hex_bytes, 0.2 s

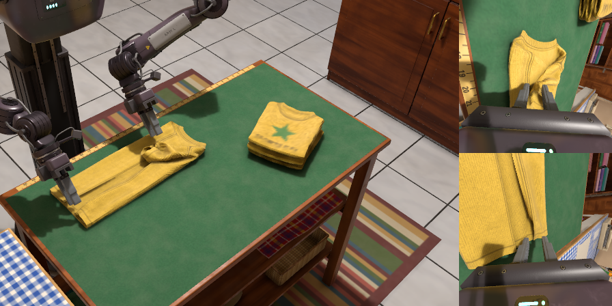R -339 1078 934, 46 75 -47, 52 -66 -54, 26. L -157 1074 1205, 46 75 -48, 52 -66 -54, 26. Base. Camera 1121, 4 69 72, 100 -6 0

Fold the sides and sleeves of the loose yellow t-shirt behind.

8067CA753800800800C317F57CB74D800800800C46800800800
